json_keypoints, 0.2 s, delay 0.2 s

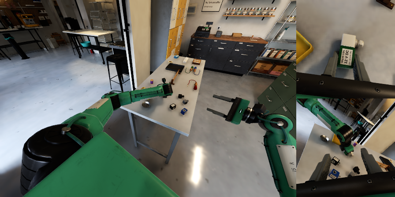R 606 -5 1079, 12 98 -14, 74 1 67, 64. L 766 344 868, 57 37 -73, 54 -84 0, 30. Camera 124 50 1430, 60 44 -66, 59 -81 0
{"right": {"points": [591.3, -122.5, 1096.3, 575.0, -4.9, 1050.8, 637.2, -4.4, 1107.0]}, "left": {"points": [697.0, 300.4, 956.0, 779.2, 323.4, 868.1, 752.3, 365.4, 868.1]}}

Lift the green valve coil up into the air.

{"right": {"points": [615.7, -99.4, 1098.1, 594.3, 15.5, 1048.1, 652.4, 21.9, 1108.2]}, "left": {"points": [682.4, 307.3, 1009.7, 766.0, 319.0, 922.2, 748.8, 354.7, 919.6]}}
